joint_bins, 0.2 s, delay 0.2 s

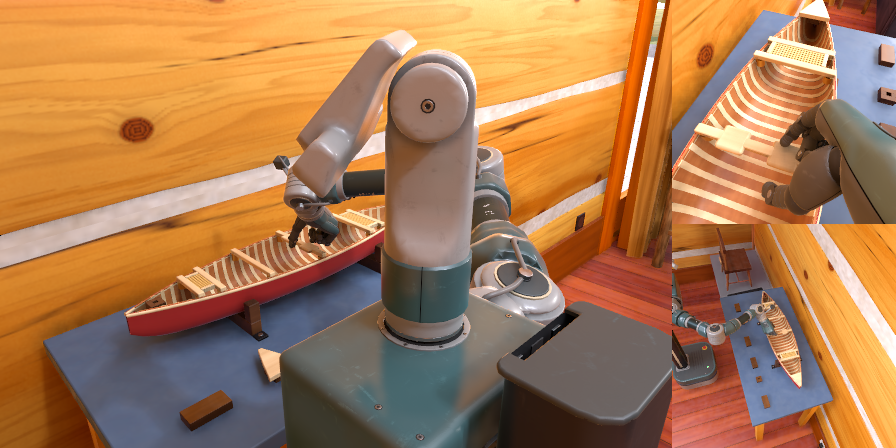R joints 104 51 -110 85 -120 79 -39, 676 -346 140, 50 14 -85, 0 -99 -16, 28, tips 15 16 124, 16 75 125, 6 44 74, -10 40 66, -21 39 60. Torso joints 666. Base. Camera -201 312 650, 70 -60 -40, -66 -75 -3

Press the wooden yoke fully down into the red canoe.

131 129 129 129 129 131 126 81 128 128 128 129 127 128 128 128 128 128 128 128 128 128 128 128 128 128 128
